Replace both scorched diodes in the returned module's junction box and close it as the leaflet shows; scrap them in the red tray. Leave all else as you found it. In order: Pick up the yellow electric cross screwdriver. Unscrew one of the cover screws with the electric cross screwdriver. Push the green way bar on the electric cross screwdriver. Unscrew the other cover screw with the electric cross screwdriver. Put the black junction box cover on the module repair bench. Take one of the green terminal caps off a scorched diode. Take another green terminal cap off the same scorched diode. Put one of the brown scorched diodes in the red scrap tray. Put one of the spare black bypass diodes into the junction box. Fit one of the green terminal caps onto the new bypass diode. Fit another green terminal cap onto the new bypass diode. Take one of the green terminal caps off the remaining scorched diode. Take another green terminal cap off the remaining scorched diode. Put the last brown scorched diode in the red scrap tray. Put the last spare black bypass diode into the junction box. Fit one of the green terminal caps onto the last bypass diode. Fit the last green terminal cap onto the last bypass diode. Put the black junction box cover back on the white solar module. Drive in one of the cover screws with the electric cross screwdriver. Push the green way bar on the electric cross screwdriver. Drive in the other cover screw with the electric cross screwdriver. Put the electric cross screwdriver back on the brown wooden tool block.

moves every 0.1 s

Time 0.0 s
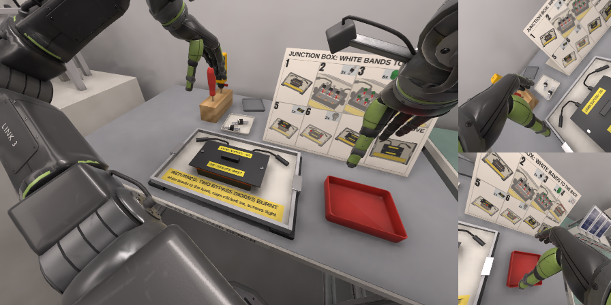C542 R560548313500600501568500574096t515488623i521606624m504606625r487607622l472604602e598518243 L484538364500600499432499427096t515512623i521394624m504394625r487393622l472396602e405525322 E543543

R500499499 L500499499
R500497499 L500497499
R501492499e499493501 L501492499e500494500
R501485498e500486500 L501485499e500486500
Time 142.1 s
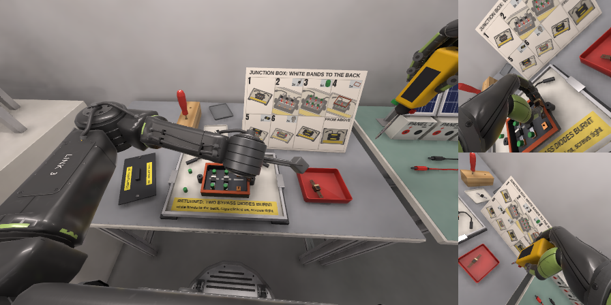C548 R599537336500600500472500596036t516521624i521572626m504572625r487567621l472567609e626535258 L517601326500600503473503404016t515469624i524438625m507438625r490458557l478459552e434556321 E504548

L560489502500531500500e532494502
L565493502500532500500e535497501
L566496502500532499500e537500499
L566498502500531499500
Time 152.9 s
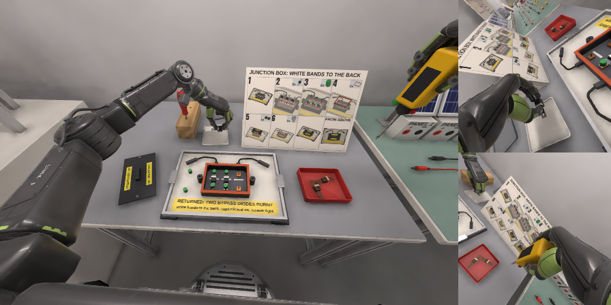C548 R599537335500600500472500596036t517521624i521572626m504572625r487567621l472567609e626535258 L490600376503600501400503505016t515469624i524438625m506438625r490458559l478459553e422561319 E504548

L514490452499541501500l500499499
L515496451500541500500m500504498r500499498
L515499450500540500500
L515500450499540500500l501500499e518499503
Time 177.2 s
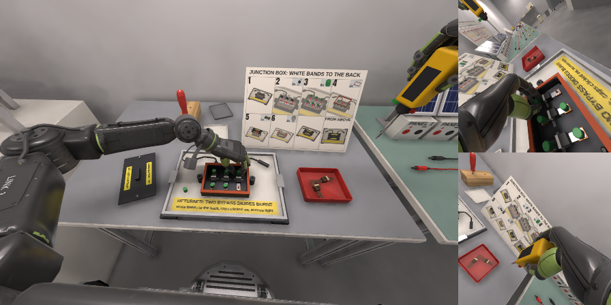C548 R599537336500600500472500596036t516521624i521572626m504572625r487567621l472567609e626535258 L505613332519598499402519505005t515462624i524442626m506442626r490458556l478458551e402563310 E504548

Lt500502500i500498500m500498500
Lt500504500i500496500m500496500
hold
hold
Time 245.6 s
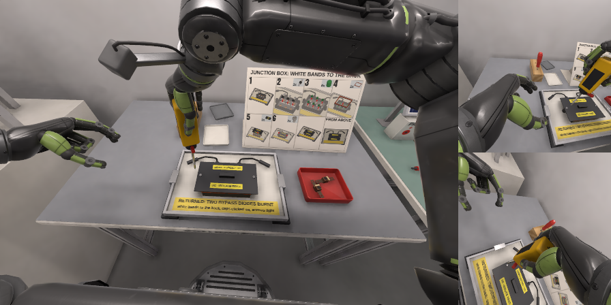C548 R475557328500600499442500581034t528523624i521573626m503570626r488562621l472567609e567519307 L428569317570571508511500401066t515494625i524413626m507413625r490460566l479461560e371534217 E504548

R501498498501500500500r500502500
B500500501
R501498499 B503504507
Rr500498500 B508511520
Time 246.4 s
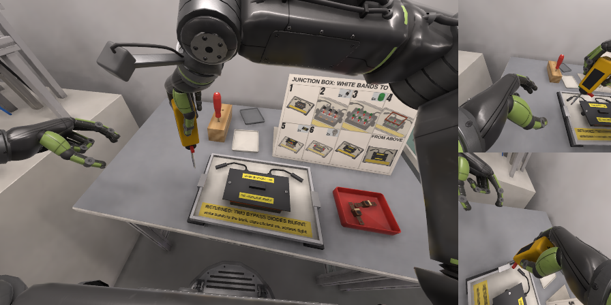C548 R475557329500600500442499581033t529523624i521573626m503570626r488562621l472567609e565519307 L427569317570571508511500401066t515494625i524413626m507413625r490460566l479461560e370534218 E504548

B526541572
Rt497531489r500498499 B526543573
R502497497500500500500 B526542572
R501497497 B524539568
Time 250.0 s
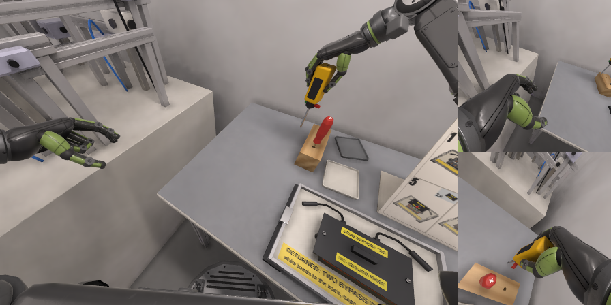C548 R570558375499600504417497555033t528523624i521573626m503570626r487562620l472567609e603540295 L427569317570571508511500401066t515494625i524413626m507413625r490460566l479461560e370534217 E504548

R557499494501494500500e507496493
R547500495501495499500
R530503497501497499500
R513506498
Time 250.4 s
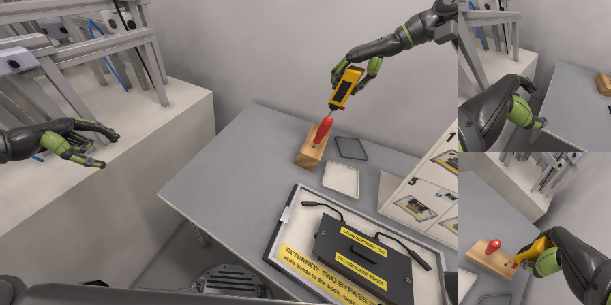C548 R587560373499600506413496550033t528523624i521573626m503570626r487562620l472567609e605540293 L427569317570571508511500401066t515494625i524413626m507413625r490460566l479461560e370534217 E504548

R504505498
hold
hold
hold
hold
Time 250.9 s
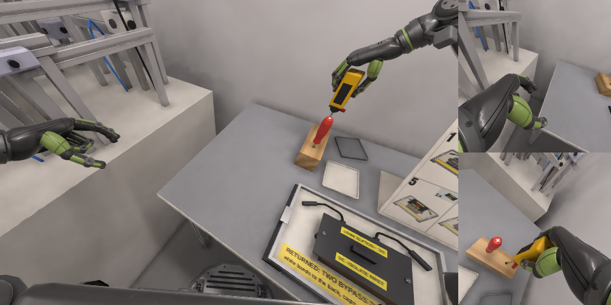C548 R588561373499600506413496550033t528523624i521573626m503570626r487562620l472567609e606541293 L427569317570571508511500401066t515494625i524413626m507413625r490460566l479461560e370534217 E504548

R500498499500499500500t496531489
hold
hold
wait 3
R499497499
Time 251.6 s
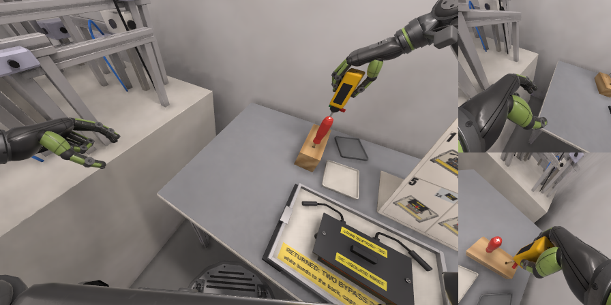C548 R588561373499600505413496549034t528523624i521573626m503570626r487562620l472567609e606540293 L427569317570571508511500401066t515494625i524413626m507413625r490460566l479461560e370534217 E504548

hold
R499497499
hold
hold
hold
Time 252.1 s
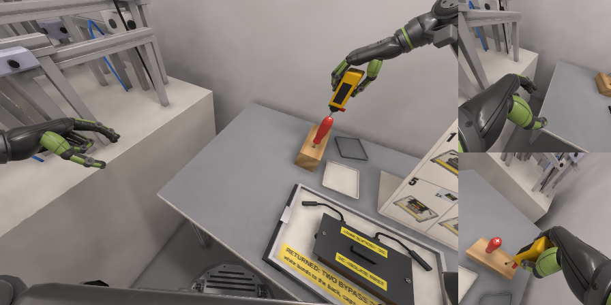C548 R588561373499600505413497549034t528523624i521573626m503570626r487562620l472567609e606540293 L427569317570571508511500401066t515494625i524413626m507413625r490460566l479461560e370534217 E504548

R499504499
R498510499
R499510499
R501506498
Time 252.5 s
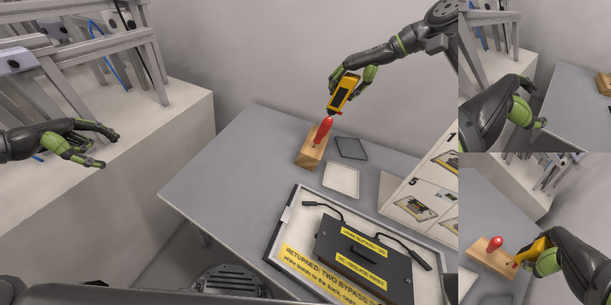C548 R587564374499600505413497549034t528523624i521573626m503570626r487562620l472567609e607543293 L427569317570571508511500401066t515494625i524413626m507413625r490460566l479461560e370534217 E504548

R501504498
R500504498
hold
hold
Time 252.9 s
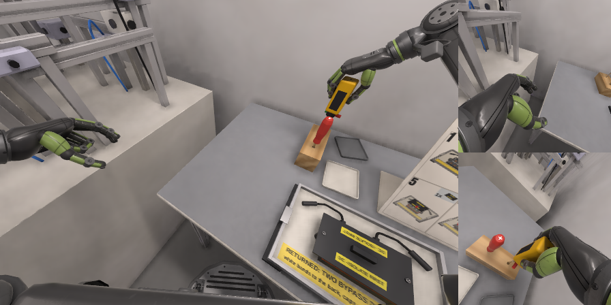C548 R587567373499600505413497549034t528523624i521573626m503570626r487562620l472567609e608544292 L427569317570571508511500401066t515494625i524413626m507413625r490460566l479461560e370534217 E504548

hold
R499500499500497500500
R499503499500494500500
R499504500499493499500
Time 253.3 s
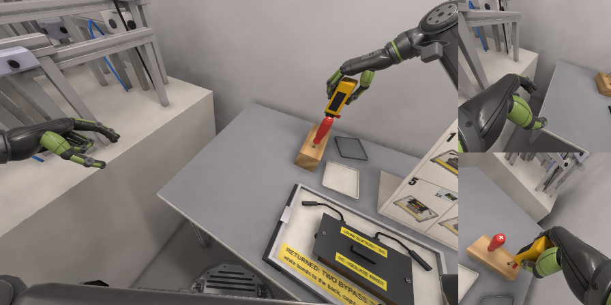C548 R587568373499600505411497545034t528523624i521573626m503570626r487562620l472567609e606544293 L427569317570571508511500401066t515494625i524413626m507413625r490460566l479461560e370534217 E504548

R499505499499493499500
R499510499500495499500
R500519499
R502528499
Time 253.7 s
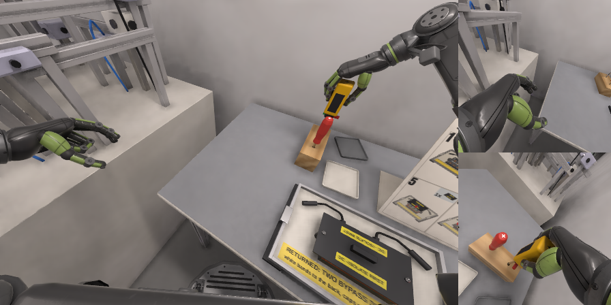C548 R587571374500600505408498538034t528523624i521573626m503570626r487562620l472567609e605545296 L428569318570571508511500401066t515494625i524413626m507413625r490460566l479461560e371535218 E504548

R503528500t492532489m501491497
R501515499
R500508498
R499504498e501500499 Le500500500
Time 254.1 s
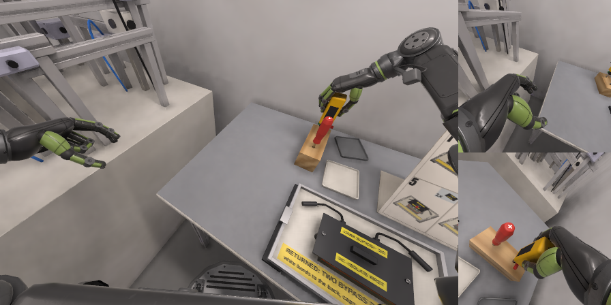C548 R587580373500600505408498539035t523523624i521573626m503571626r487563621l472567609e607550293 L427569317570571508511500401066t515494625i524413626m507413625r490460566l479461560e370534217 E504548

R500504498t498532489m501489496r501497499e502499498
R500501499
hold
hold
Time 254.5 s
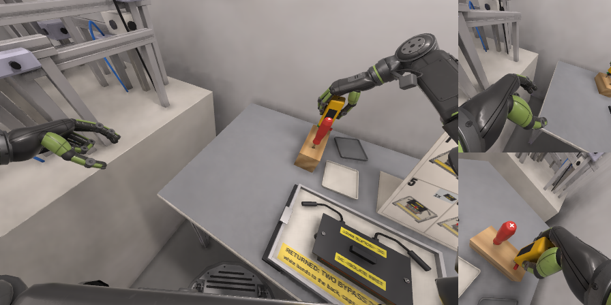C548 R587582374500600505408498539035t524522624i521573626m503571626r488563621l472567609e607551293 L427570317570571508511500401066t515494625i524413626m507413625r490460566l479461560e370534218 E504548

Rt499532488i499479494
R500500499t499525493i499484496m501492497r500498500
Rt499509498i500494499m500497499r500499500
Rt499499500i501501500m500501500r500501500l500501500
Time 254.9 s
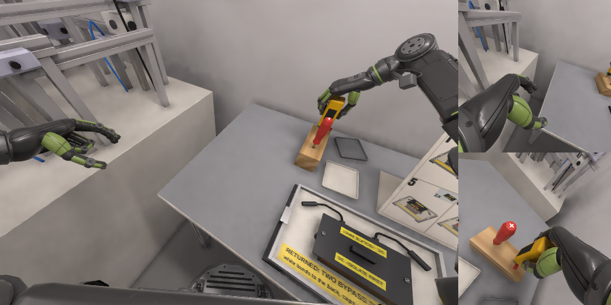C548 R587582374500600505408498539035t524522624i520574626m503572626r487563621l472567609e607551293 L427570317570571508511500401066t515494625i524413626m507413625r490460566l479461560e370534218 E504548

Rt499497500i501503500m500503500r500504500l500504500
Rt499496500i500505500m500505500r500505500l500506500
Rt495484500i500515499m500516500r500519501l499520500
Rt493484500m501515499r500523500l500518500
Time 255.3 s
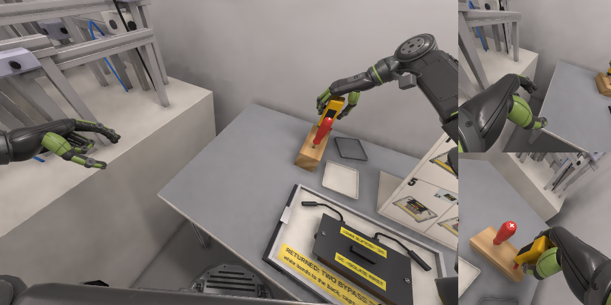C548 R587582374500600505408498539049t523516624i521581626m503579626r487570621l472576610e607551293 L427570317570571508511500401066t515494625i524413626m507413625r490460566l479461560e370534218 E504548

Rt493489500i500508499m501510499r500518500l501512499
Rl501503499
Rt498500500l500502499
Rt499501500r500501500
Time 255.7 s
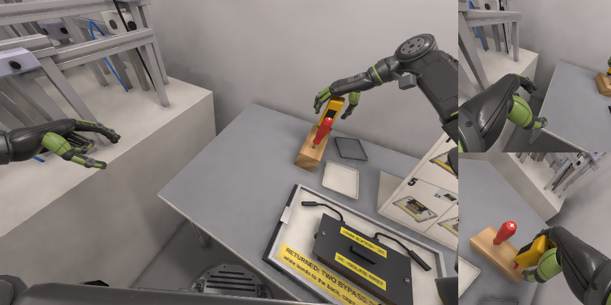C548 R587582374500600505408498539069t516504624i521589625m504589625r487588621l472589609e607551293 L427570317570571508511500401066t515494625i524413626m507413625r490460566l479461560e370534218 E504548

hold
R500498499
R500495499t499500500
R500492499
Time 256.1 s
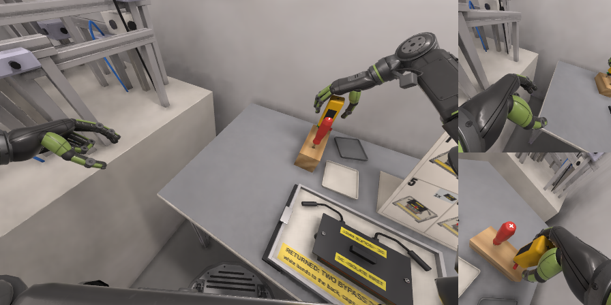C548 R587581374500600505408498539068t515505624i521589625m504589625r487589621l472590609e607551293 L427570317570571508511500401066t515494625i524413626m507413625r490460566l479461560e370534218 E504548

R500490498
R500487498
R501478499
R501468500
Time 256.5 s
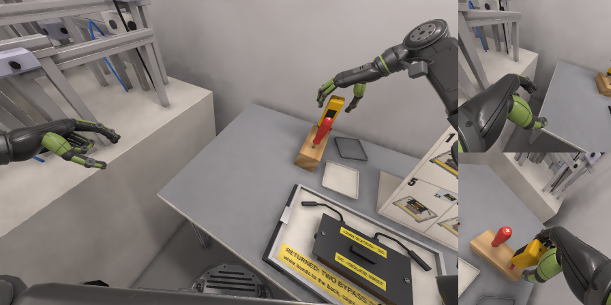C548 R587574374500600505408498539069t515505624i521589625m504589625r487589621l472590609e606548294 L427570317570571508511500401066t515494625i524413626m507413625r490460566l479461560e370534218 E504548

R500459499
R499456499
R500465499
R500479499
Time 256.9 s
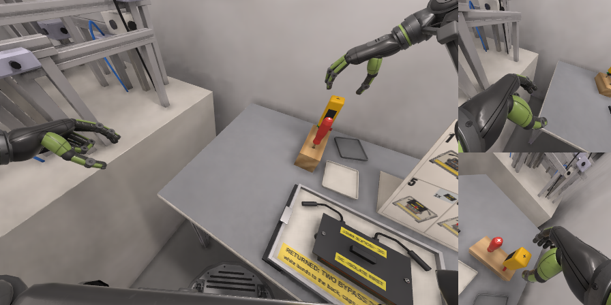C548 R587559374500600505408498539069t515505624i521589625m504589625r487589621l472590609e601539297 L428570317570571508511500401066t515494625i524413626m507413625r490460566l479461560e370534218 E504548

R501490499
hold
hold
hold
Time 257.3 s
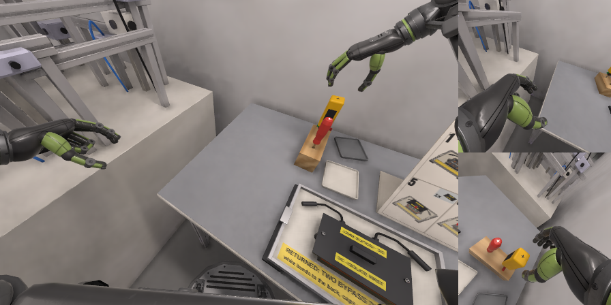C548 R587557374500600505408498539069t515505624i521589625m504589625r487589621l472590609e599537298 L427570317570571508511500401066t515494625i524413626m507413625r490460566l479461560e370534218 E504548

hold
hold
hold
hold
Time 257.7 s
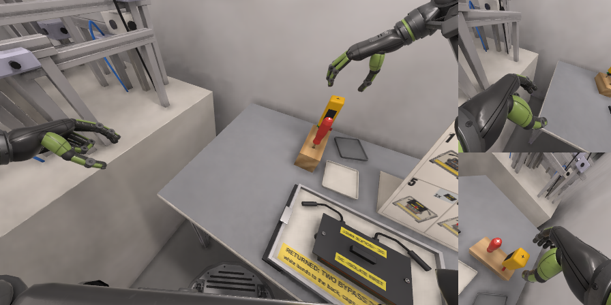C548 R587557374500600505408498539069t515505624i521589625m504589625r487589621l472590609e599537298 L427570317570571508511500401066t515494625i524413626m507413625r490460566l479461560e370534218 E504548

hold
hold
hold
hold
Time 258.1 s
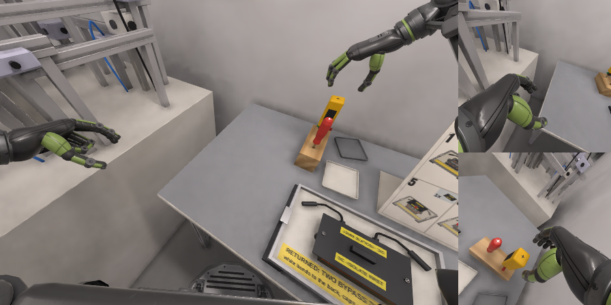C548 R587557374500600505408498539069t515505624i521589625m504589625r487589621l472590609e599537298 L427570317570571508511500401066t515494625i524413626m507413625r490460566l479461560e370534218 E504548

done
